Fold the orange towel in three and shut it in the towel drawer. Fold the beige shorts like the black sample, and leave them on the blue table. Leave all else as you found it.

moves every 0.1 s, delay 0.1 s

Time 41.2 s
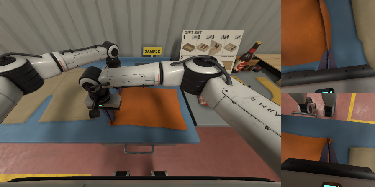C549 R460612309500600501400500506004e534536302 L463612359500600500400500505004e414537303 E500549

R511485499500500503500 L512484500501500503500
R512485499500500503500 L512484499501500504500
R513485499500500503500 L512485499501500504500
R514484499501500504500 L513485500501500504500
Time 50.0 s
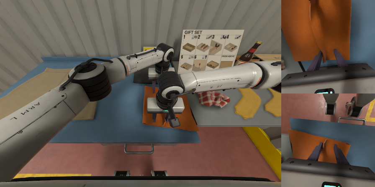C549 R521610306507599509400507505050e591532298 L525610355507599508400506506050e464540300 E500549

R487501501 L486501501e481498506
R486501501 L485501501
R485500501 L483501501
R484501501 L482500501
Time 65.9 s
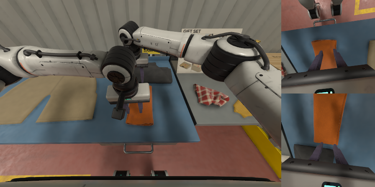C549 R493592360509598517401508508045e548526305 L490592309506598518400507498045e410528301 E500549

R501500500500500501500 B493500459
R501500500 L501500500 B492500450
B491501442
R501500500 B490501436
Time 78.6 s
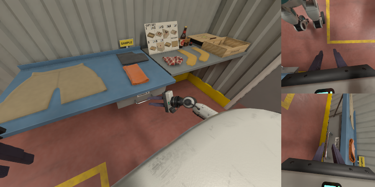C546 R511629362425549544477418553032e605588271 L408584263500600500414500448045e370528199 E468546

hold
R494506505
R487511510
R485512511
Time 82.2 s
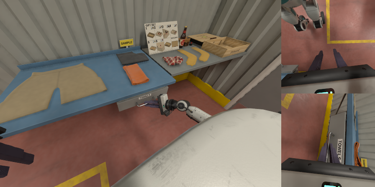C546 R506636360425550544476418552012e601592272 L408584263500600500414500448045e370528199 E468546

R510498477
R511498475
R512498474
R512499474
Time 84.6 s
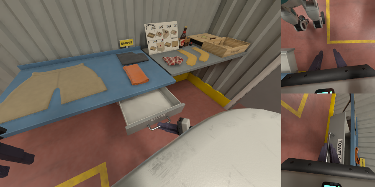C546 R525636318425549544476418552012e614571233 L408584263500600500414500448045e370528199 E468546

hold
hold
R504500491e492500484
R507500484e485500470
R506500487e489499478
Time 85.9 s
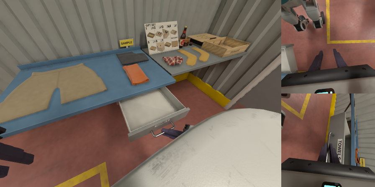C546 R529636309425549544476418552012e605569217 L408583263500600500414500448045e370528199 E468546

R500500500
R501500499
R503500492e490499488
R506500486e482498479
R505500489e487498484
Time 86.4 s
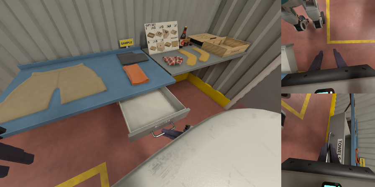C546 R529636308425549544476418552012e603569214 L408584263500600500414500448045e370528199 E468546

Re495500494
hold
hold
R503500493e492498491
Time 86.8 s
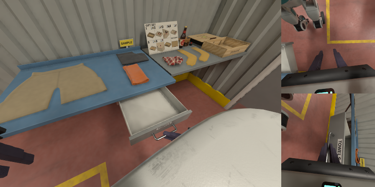C546 R531636305425549544476418552012e599569210 L408584263500600500414500448045e370528199 E468546

R505500488e483498483
R504500490e485499486
hold
R500500499
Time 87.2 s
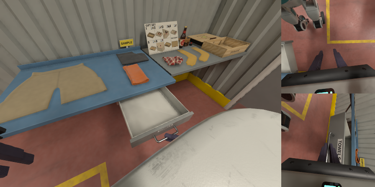C546 R532636302425549544476418552012e595569206 L408584263500600500414500448045e370528199 E468546

hold
R500500498
R503500493e488500491
R505500488e478501484
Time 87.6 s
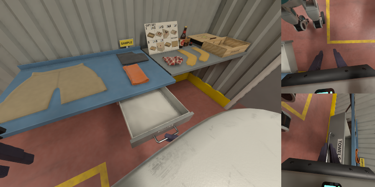C546 R532636301425549544476418552012e594569205 L408584263500600500414500448045e370528199 E468546

R504500491e484500489
Re494500496
hold
hold
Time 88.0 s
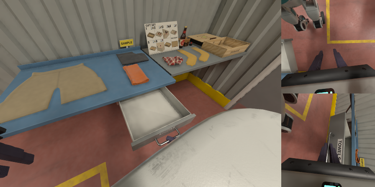C546 R534636298425549544476418552012e588569201 L408584263500600500414500448045e370528199 E468546

R500500500499501500524
hold
hold
R500500500500500501500
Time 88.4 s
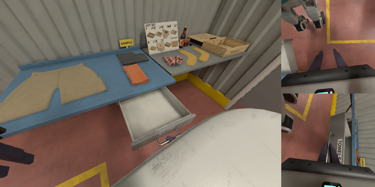C546 R534636298426550544476418552012e588569201 L408584263500600500414500448045e370528199 E468546

hold
hold
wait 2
R506491489499497502500e489499493
R512480479498493504500e482498488
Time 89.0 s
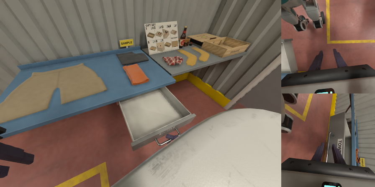C546 R534636298425549544477418552036e588569201 L408584263500600500414500448045e370528199 E468546

R512471484498492505500e491498494
R509464495498492505500e501503502
R506459503498492505500e501512507
R502458508498493505500e500520512
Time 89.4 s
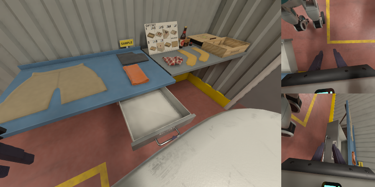C546 R539624292418546535477418552036e584569199 L408584263500600500414500448045e370528199 E468546

R495462515499494504500e500527519
R489468523499495503500e501534527
R486476531499497503500e500540537
R485484533499498502500e505535539
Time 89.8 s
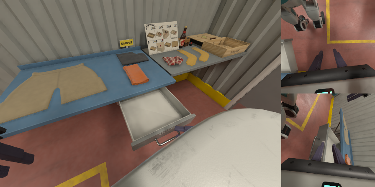C546 R537608298413542526476418552036e584580207 L408584263500600500414500448045e370528199 E468546

R490491522500499501500
hold
hold
R500500500
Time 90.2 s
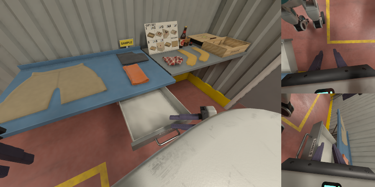C546 R533603308412541524476418553036e586589218 L408584263500600500414500448045e370528199 E468546

R499500502500500500524
R495498510
R491496519
R489495524
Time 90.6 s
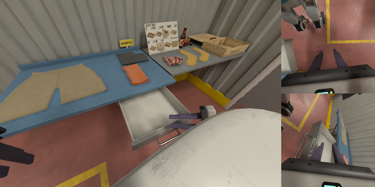C546 R532603309412541524476418552046e587590220 L408584263500600500414500448045e370528199 E468546

R489495525500501499500
R488495526498503495500
R489496527495504491500
R489497528494505489500
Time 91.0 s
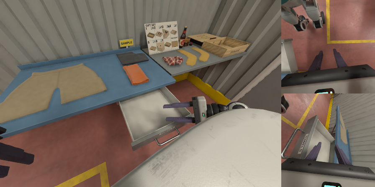C546 R527601320414544524474420554060e592594233 L408584263500600500414500448045e370528199 E468546

R488497529493506488500
R488496529493506488500
R488496529494505488500
R487496530494505488500
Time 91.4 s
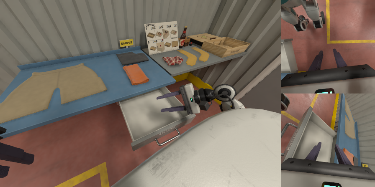C546 R522600333425561525466432564060e601593256 L408584263500600500414500448045e370528199 E468546

R487496531494505488500
R487495531493505488500e501475567
R487495530493505489500e494472563
R488496528494505489500e491468556
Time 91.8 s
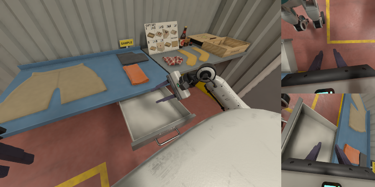C546 R516598347440576523459446573060e604583286 L408584263500600500414500448045e370528199 E468546

R488496527495505489500e490464550
R489496527495505490500e481473544
R489497527494504491500
R487497527494504491500
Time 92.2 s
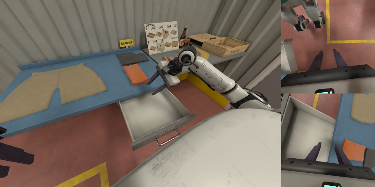C546 R511596359456588520457460581060e598569309 L408584263500600500414500448045e370528199 E468546

R486497528494505489500
R486497528494505488500
R486497528494504488500e457480528
R486498528494504488500e461471525
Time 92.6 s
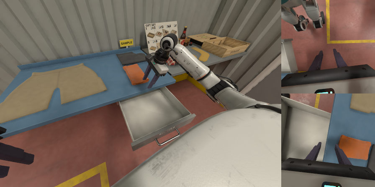C546 R506595372472595512457476587060e578566324 L408584263500600500414500448045e370528199 E468546

R487499528495505488500e461468521
R487500527495505489500e456470517
R487502526495505489500
R487504524496504491500
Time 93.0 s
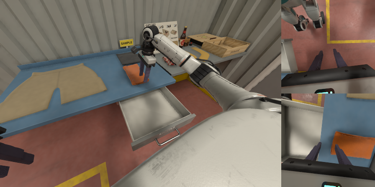C546 R500594384491600504461493592060e559553334 L408584263500600500414500448045e370528199 E468546

R486507523498502495500
R486512522
R487517518
R490516512
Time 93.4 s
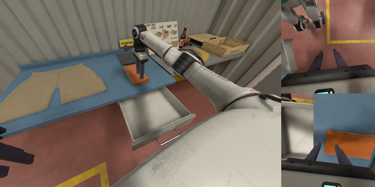C546 R495597394501600499465501594060e539544336 L408584263500600500414500448045e370528199 E468546

R495509506
hold
hold
R499501500
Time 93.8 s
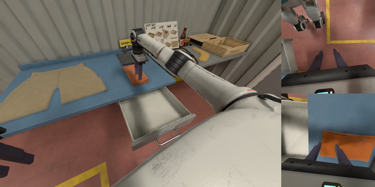C546 R493601397500600500464500593060e533542335 L408584263500600500414500448045e370528199 E468546

R499501500
R499502500
R501508503
R503515507
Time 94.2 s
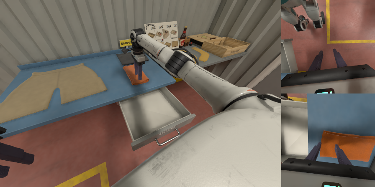C546 R493602397500600500464500593060e533543335 L408584263500600500414500448045e370528199 E468546

R501516507
R499513505
R499510502
R499507501
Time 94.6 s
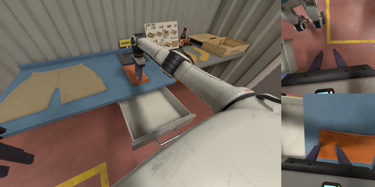C546 R493608400500600499464500593060e528542333 L408584263500600500414500448045e370528199 E468546

R500505501
hold
R500503500
hold
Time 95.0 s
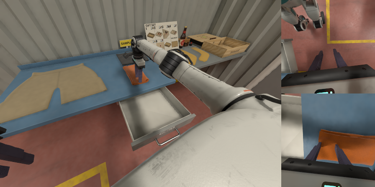C546 R493610400500600500464500593060e527542333 L408584263500600500414500448045e370528199 E468546

hold
R500502500500500500494
hold
R500503500
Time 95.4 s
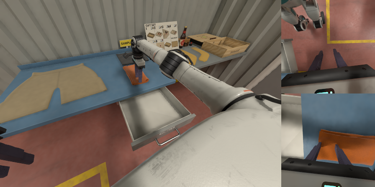C546 R493610400500600500464500593060e528543333 L408584263500600500414500448045e370528199 E468546

hold
R501503500500500500494
hold
R501503500500500500494
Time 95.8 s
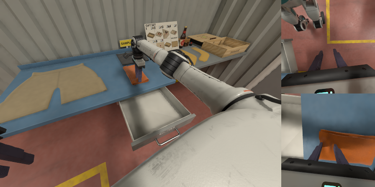C546 R493610400500600500464500593048e528543333 L408584263500600500414500448045e370528199 E468546

hold
R500503500499500500494
hold
R501502499
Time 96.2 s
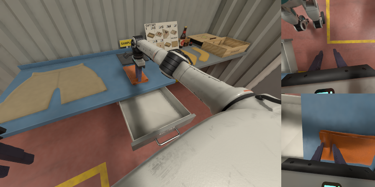C546 R493610400500600500464500593037e527542333 L408584263500600500414500448045e370528199 E468546

R501502498
R502503497
R502503496
R502502496500500500504
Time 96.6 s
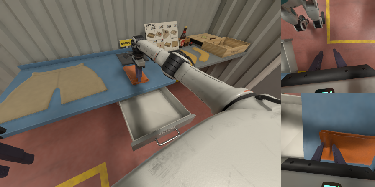C546 R493610400500600500464500593037e530544334 L408584263500600500414500448045e370528199 E468546

R502503497
hold
hold
hold
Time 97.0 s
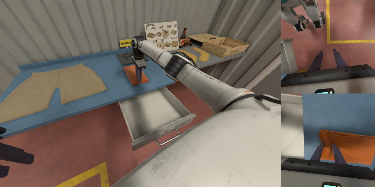C546 R493610399500600501464499593041e533546334 L408584263500600500414500448045e370528199 E468546

R501502499499501500496
hold
hold
hold
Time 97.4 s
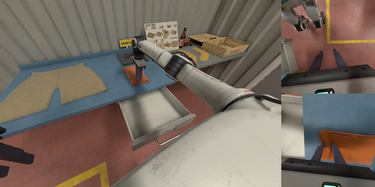C546 R493610399499600500464500593038e533546334 L408584263500600500414500448045e370528199 E468546

R501503499500500499492
R501503498
R502502497500500500492
R502502496
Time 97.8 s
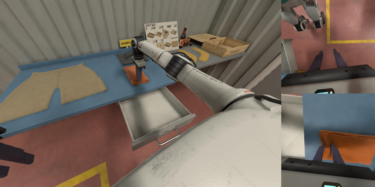C546 R494610398500600501464499593023e533546334 L408584263500600500414500448045e370528199 E468546

R502503497499500500492
hold
R501502498499500500493
hold
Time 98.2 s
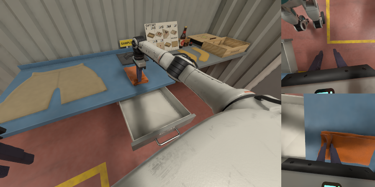C546 R494610398500600501464499593013e535547335 L408584263500600500414500448045e370528199 E468546

R501503499500500500494
hold
hold
R502499498499501499500
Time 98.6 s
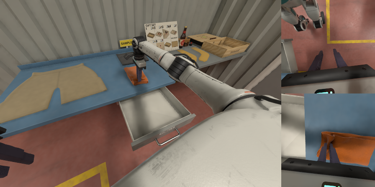C546 R494610397499600501464499593011e536548335 L408584263500600500414500448045e370528199 E468546

R503496496499501499495
R504496492
R506497487
R508497481500499500500
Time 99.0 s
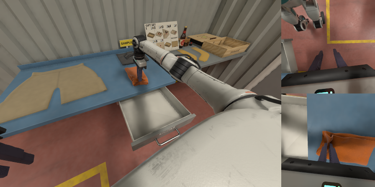C546 R495608395500600500464500593010e539549335 L408584263500600500414500448045e370528199 E468546

R510498476499499500496
R512500472
R512500470e529515495
R512500470499500500500e529512494
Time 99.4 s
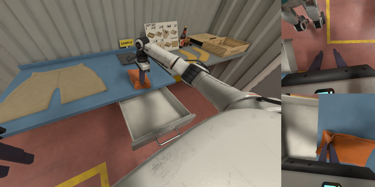C546 R500608384500600501463499593009e553555334 L408584263500600500414500448045e370528199 E468546

R512500469499499500500e531503495
R513500468e531498495
R513500469e530494495
R513501469
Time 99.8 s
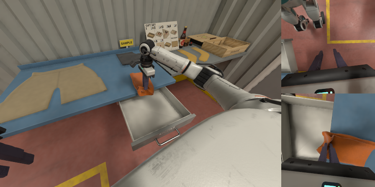C546 R505608370500600501462499593009e566557332 L408584263500600500414500448045e370528199 E468546

R513501468
R513502468
R513503469499499500500
R512505469
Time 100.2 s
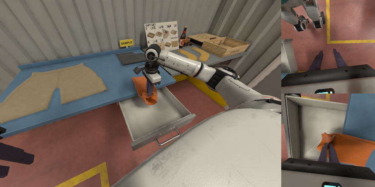C546 R511608356500600501462499593009e578556329 L408584263500600500414500448045e370528199 E468546

R513506469
R513507471
R512508472
R512510474
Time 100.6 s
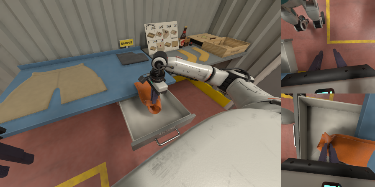C546 R517611343500600501461499592009e587556324 L408584263500600500414500448045e370528199 E468546

R511511476499499500500
R509511478
R508511481
R507510485
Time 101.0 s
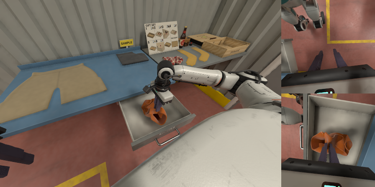C546 R521616332500600500461500592009e594555320 L408584263500600500414500448045e370528199 E468546

R505508489
R503504494
hold
hold
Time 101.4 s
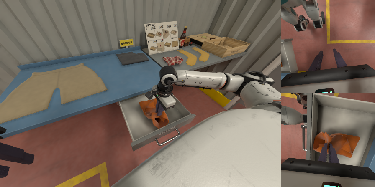C546 R523619329500600500461500592009e597555318 L408584263500600500414500448045e370528199 E468546

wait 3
R500504501
R499509502
R499512503
R498513504
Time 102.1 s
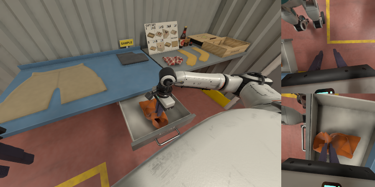C546 R523621329500600499461501592009e597555318 L408584263500600500414500448045e370528199 E468546

R498514504
R500516504
R500516503
R500514503
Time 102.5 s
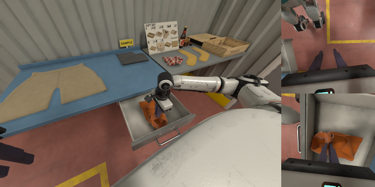C546 R523628331500600499461501592009e596558318 L408584263500600500414500448045e370528199 E468546

R500513502
R501512500
R502509500
R502506499
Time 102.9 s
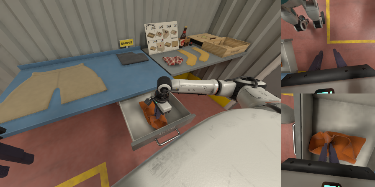C546 R523633331500600500461500592009e596560317 L408584263500600500414500448045e370528199 E468546

R501504499
hold
hold
hold
R502499497
